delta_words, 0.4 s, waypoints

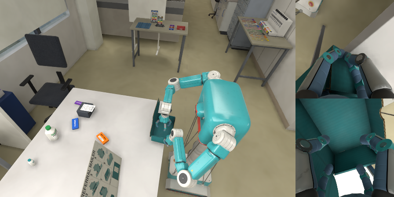R 149 1095 778, -3 100 -5, 14 -4 -99, 72, tips 0 -43 123, 43 0 123, 0 43 123, -42 0 123. L 184 1188 669, -20 96 17, -30 11 -95, 21, tips 0 3 123, 8 0 125, 0 -31 129, -9 0 124. Base. Camera 2097, 2 71 70, 100 -2 0

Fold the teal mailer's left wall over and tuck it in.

R left 4 up 4 near 13 ccw 17 tipleft 1 open 1t500500500i500500500m500500500r500500500 L down 2 tipaway 0 close 15t500496498i490500495m500509498r507500497
